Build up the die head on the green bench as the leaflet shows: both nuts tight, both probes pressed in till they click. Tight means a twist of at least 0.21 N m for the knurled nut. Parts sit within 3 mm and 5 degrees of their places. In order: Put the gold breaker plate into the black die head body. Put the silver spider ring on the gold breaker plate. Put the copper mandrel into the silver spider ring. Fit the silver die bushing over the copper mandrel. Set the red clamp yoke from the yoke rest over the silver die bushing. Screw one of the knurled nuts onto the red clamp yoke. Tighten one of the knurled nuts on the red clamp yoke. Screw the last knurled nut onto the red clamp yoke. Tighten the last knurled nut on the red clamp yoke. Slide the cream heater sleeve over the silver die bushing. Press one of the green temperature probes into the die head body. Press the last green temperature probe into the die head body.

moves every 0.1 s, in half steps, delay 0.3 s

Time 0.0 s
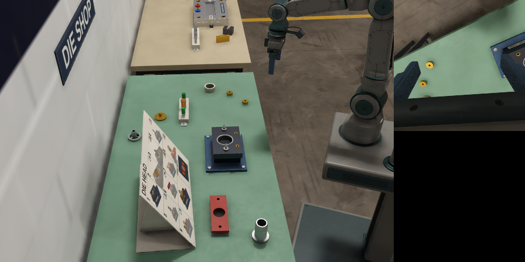C538 R568712626500600500465500406110e646633591

hold
B504500503
B515500512
B530501524
B545501536
B555502544
R498500498 B561503548
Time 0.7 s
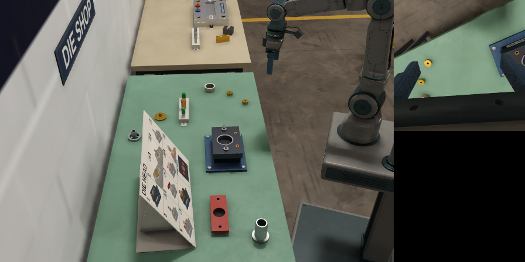C538 R565711625500600500467500406110e644633591

B562503551
B560503546
R500500500 B552502540
B541501531
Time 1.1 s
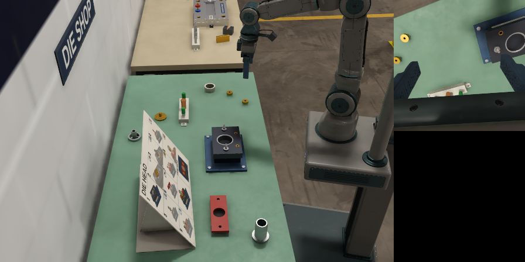C538 R537711618500600500479500402110e623633595

B527501520
hold
R504498502
hold
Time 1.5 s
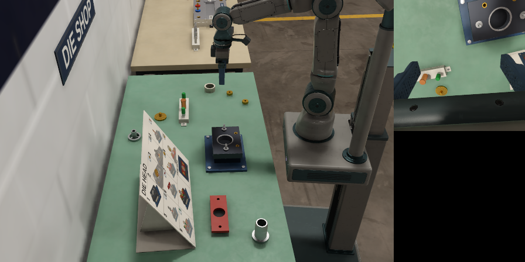C538 R515712610501600500490500401110e601633596

hold
hold
hold
hold
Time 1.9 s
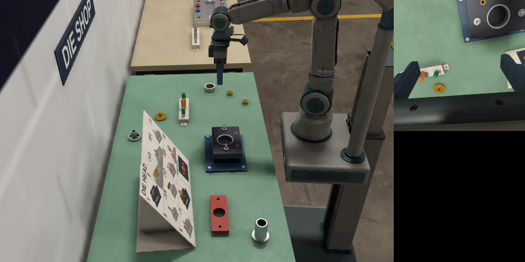C538 R514711609500600500491500400110e598633595

R492506506
R479516511
R461530522
R442542531
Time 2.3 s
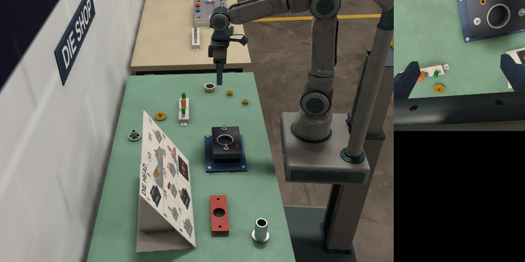C538 R514711609500600500491500400110e598633596

R430554538
R424562542
R422564544502498502500
R422564544502498502460
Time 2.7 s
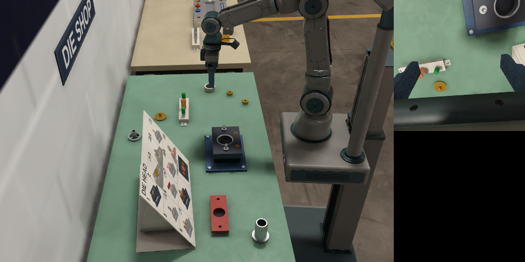C538 R503720615501600499491500400110e585635600

R422564544500500502460
R422566544500500502460
R424568542500500502469
R424568542
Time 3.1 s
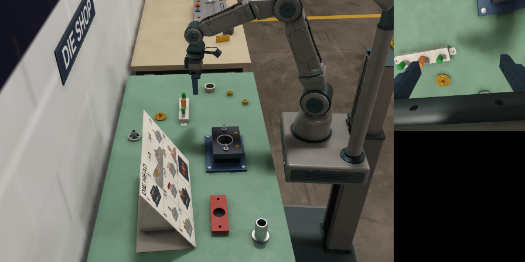C538 R489732623501600500491500400092e571640605

R424568542
R424568540502498500500
R426570538
R428572538
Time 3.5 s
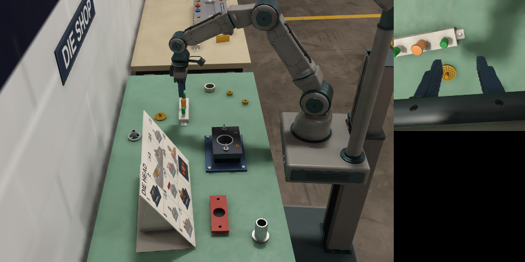C538 R473746632500600500491500400046e553650613

R430576538500500502500
R436574537
R450566527
R467552518
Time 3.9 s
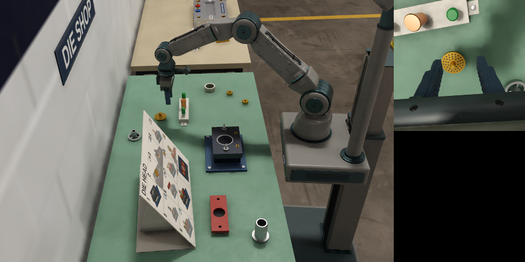C538 R458760640501600500492500400046e537665619

R483534509
R492518504
R498508500
hold
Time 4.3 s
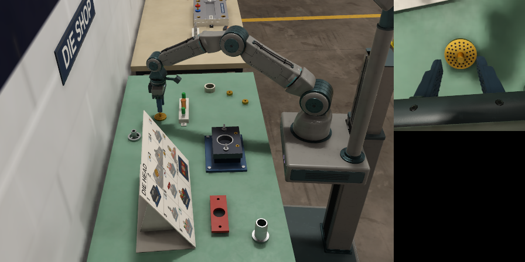C538 R448774646500600500492500400046e527682623

hold
hold
hold
R498506500
R496516498
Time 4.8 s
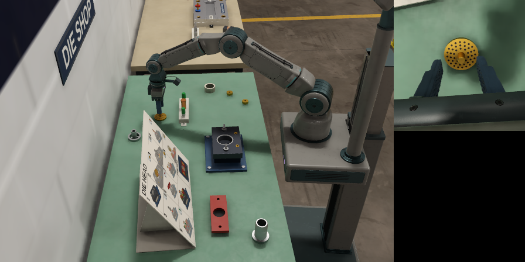C538 R448775646500600500492500400046e526682623

R496532496
R498540496
R500534498
R498520500
R500508500
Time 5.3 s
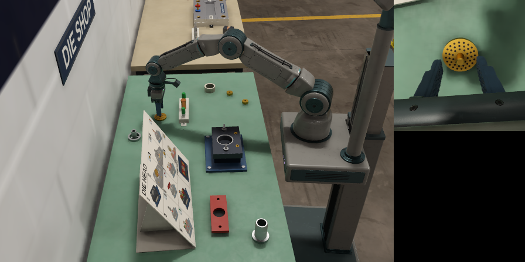C538 R448778645500600500492500400046e525684623

hold
hold
R500500500500498500460
R500500500500498500460
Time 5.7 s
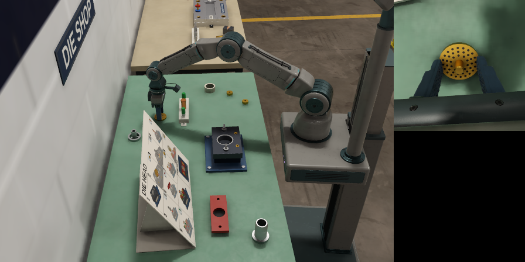C538 R447783645500600500492500400046e524687623

R500500500500500500466
hold
hold
hold
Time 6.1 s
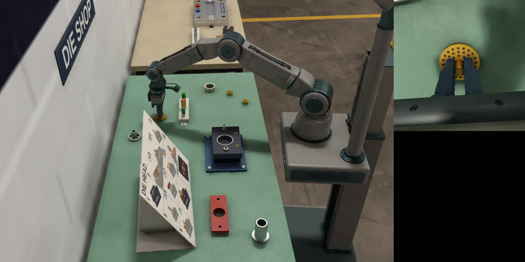C538 R447783645500600500493500400011e524687623

R502486498
R506472494
R525454477
R546446458
R565442441
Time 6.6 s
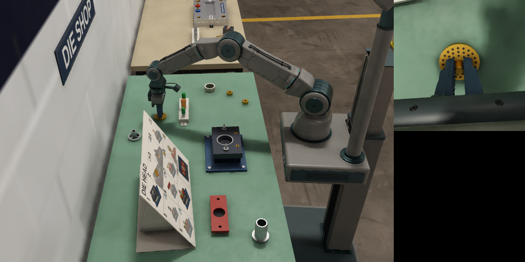C538 R448782645500600500493500400011e524686623

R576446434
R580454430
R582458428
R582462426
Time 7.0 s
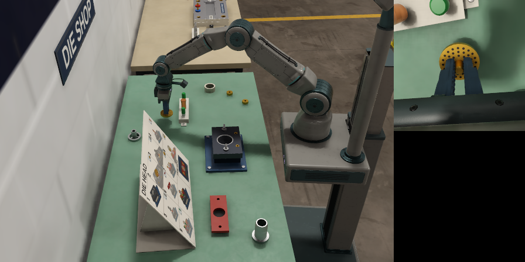C538 R460770634499600500493500400011e535668617

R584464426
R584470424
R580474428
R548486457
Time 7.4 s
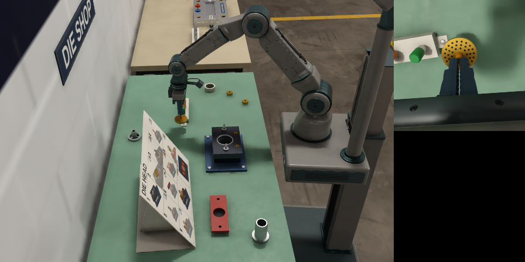C538 R474763620499600500493500400000e545656610

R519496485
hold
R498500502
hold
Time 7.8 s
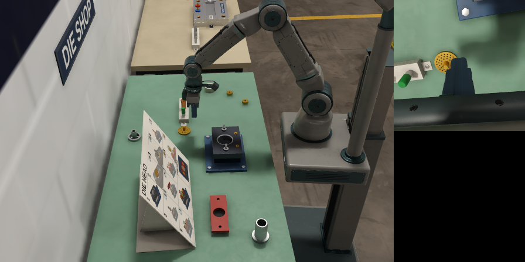C538 R488759609499600501493501400000e557646603

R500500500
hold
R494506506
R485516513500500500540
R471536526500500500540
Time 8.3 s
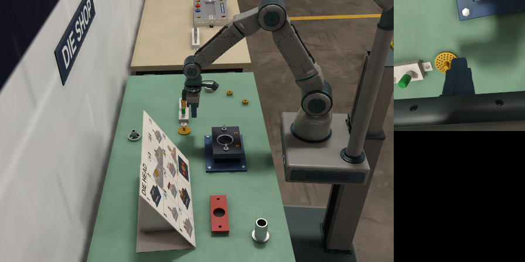C538 R487759609500600500493500400000e557646604

R456554536500500500536
R454562538
R460558534
R477540523
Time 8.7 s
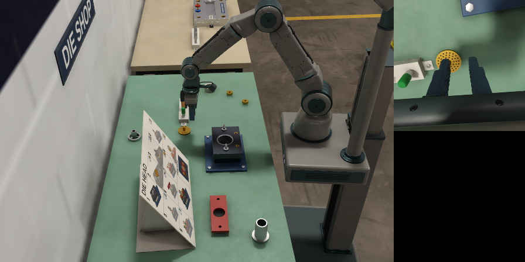C538 R484762612500600500493500400040e553649605

R487524511
R496510504
hold
hold
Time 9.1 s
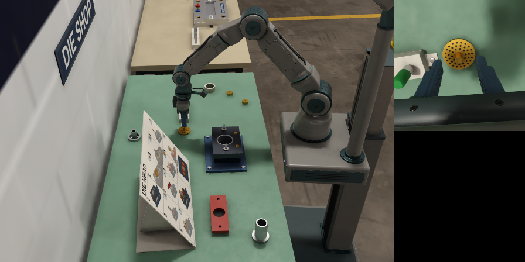C538 R476774618501600500493500400046e542658609

R500500500
hold
R498506500
R498514498
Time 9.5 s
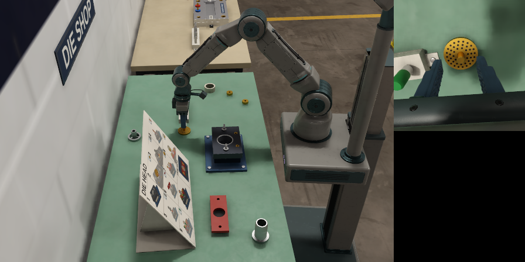C538 R476775619500600500493500400046e542658610

R498528496
R498538498
R500534500
R500522500
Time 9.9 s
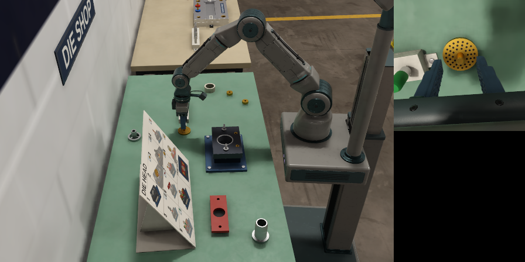C538 R476777619500600500493500400046e541659610

R500510498
hold
R500500500
R500500500498500500460
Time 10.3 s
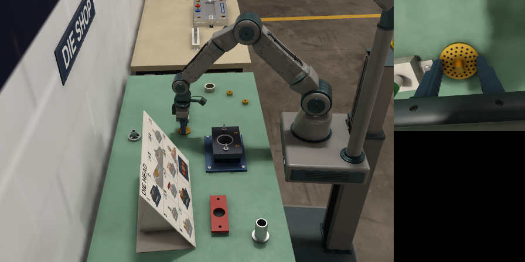C538 R475783618500600500493500400046e538662610

R500500500498500500460
R500500502500500500460
R500500500500500500485
hold
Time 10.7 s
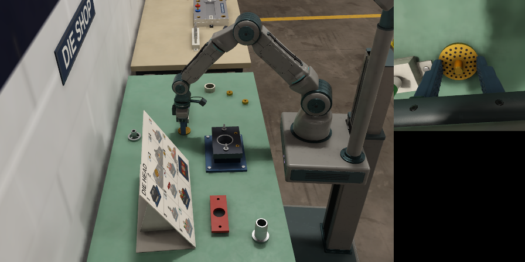C538 R475783618500600499493499400031e537663610

hold
hold
hold
R502486500
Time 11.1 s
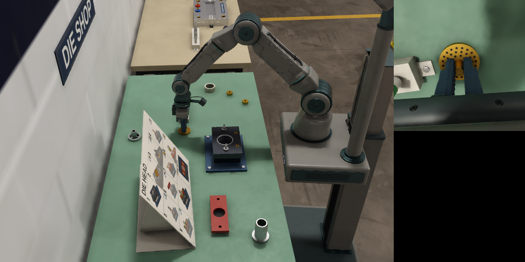C538 R475783618500600499492499400011e537663611

R506470496
R521448483
R540434466
R557428449
R569432440
R576440434
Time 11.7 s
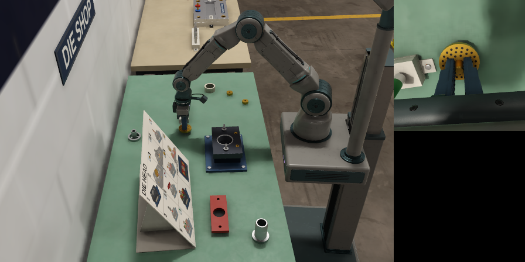C538 R478776616500600499493499400011e544656608

R580446432
R582454428
R582460426
R584474426
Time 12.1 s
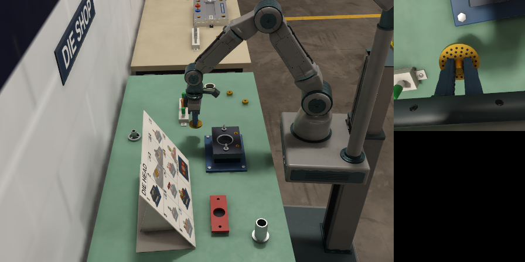C538 R492763603500600500492500400011e560644600

R582488430
R565510443
R544526460
R521528479
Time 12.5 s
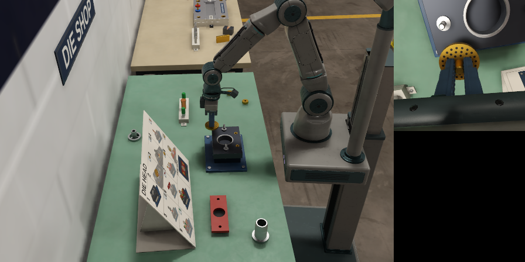C538 R509756588500600500492500400011e575637595

R508520492
hold
hold
hold
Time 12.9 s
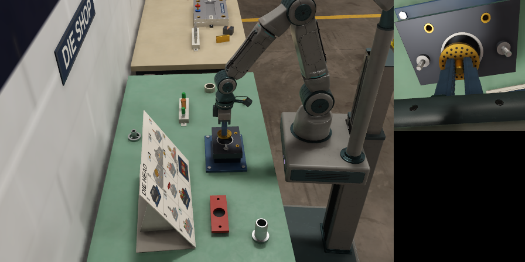C538 R517760581500600500493500400011e576637593

R500508498
R500516496
R500520496
R500520498
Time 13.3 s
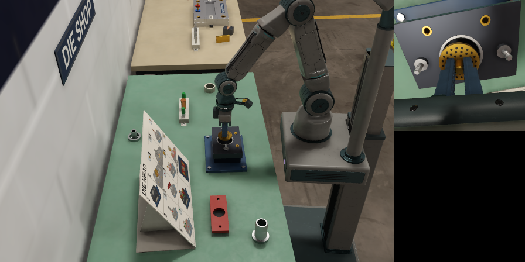C538 R517762581500600500492500400011e575637593

R500524500
R500526500
R500526500
R500520500
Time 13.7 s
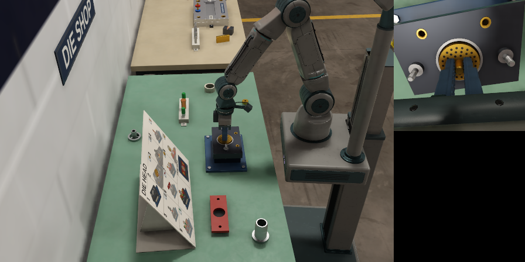C538 R518766580500600500493500400011e572638593

R500510500
R500502500
hold
hold
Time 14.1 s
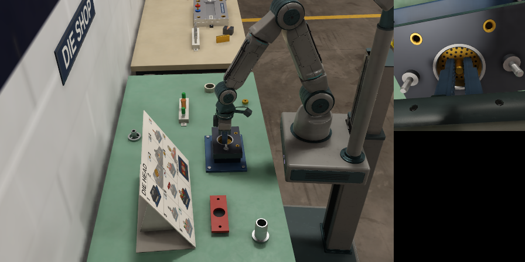C538 R518771580500600500492500400011e568640592

R500500500500500502511
hold
hold
hold
hold
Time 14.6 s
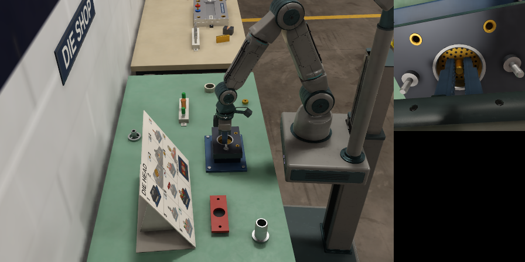C538 R518771580500600500492500400011e567640592

hold
R500494500
R500482500
R496472502
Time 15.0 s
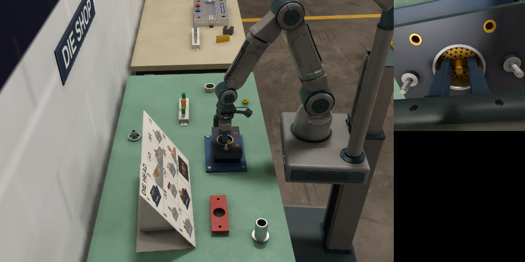C538 R517771580500600500492500400022e568640592

R488466505
R465466510500500502500
R439472519502500502500
R413480525502500504500
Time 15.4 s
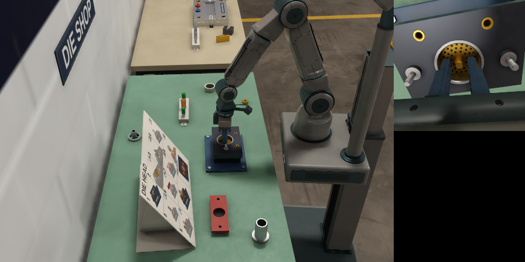C538 R517767580499600500493500400022e570639592

R396488530500500506500
R392492532500500508500
R392494532501500510500
R390496530501500510530
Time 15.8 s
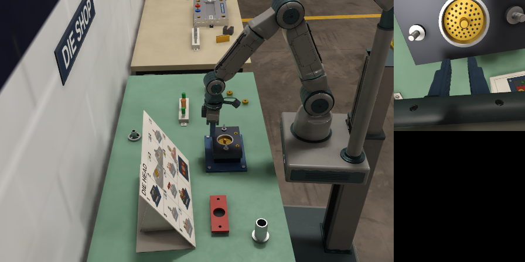C538 R500761585497600500493500400022e565641594

R390498532501500510500
R390502532501500510500
R392504530499500510500
R390506530499500510500
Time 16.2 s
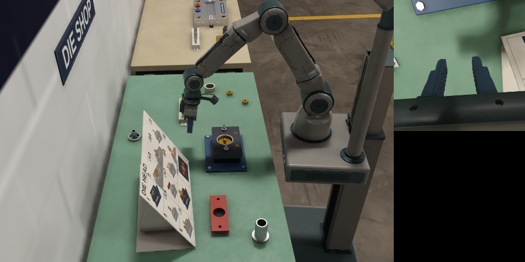C538 R480760591491600501493500400049e556646596

R390508532501500512500
R390510530501500510500
R392512528501500510500
R392518530499500510500
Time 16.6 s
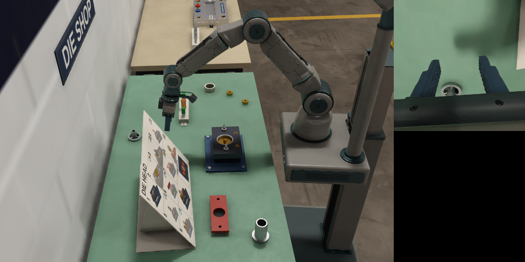C538 R458761598485599501493500400052e543656599

R396524530499500510500
R411528525
R431532518502500506500
R455528512
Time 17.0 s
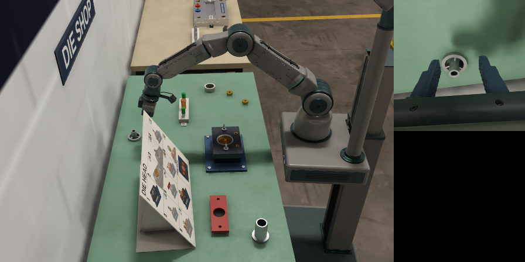C538 R433765606478598501493500400052e527674603

R480520505
R494512502
hold
hold
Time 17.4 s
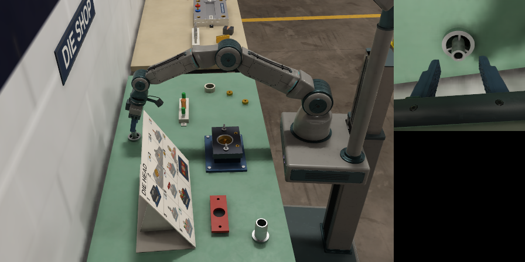C538 R423770609476597502493500400052e521685604

hold
R498508500
R496518500
R496534500
R496540500
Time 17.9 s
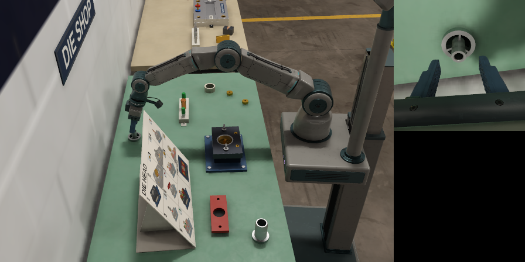C538 R422772609476597502493500400052e520686604

R498536500
R500522502
R500508502
hold
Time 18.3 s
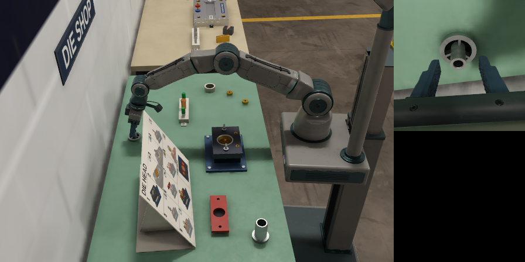C538 R422777609476597502493500400052e518690604

R500500500500502500460
R500500500500502500460
R500500500500500500469
hold
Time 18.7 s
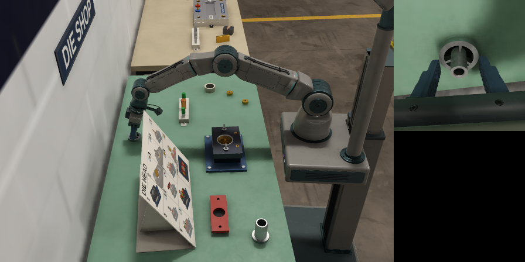C538 R421780609476597502493500400052e518691604

hold
hold
R504488498
R512476497500502500500
R537460490500508500500
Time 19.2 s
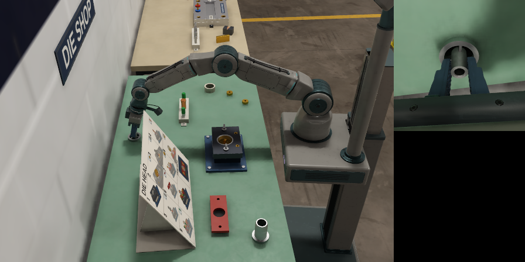C538 R421780609476597502492500400021e518691604

R565454481500514500500
R587452475500518500500
R602454469500522500500
R608460470500524498500
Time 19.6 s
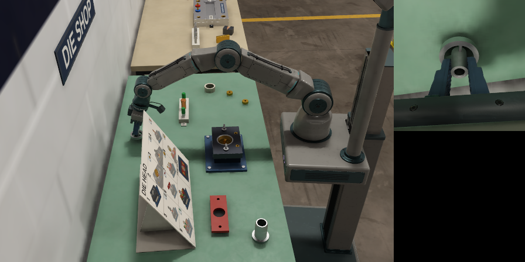C538 R426775608476597503488500401021e520686603

R610462468498526498500
R610466470498528498500
R610468470500528500500
R610470468500530500500
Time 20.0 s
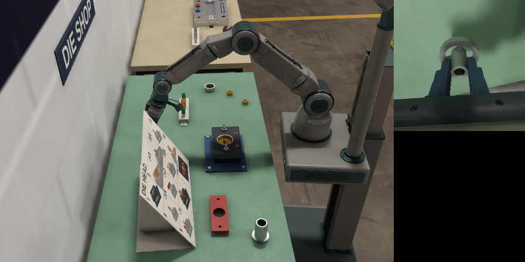C538 R447767601476597507473500404021e534665596

R612472468500530498500
R612474470500530498500
R612476470500528498500
R612478466500528500500
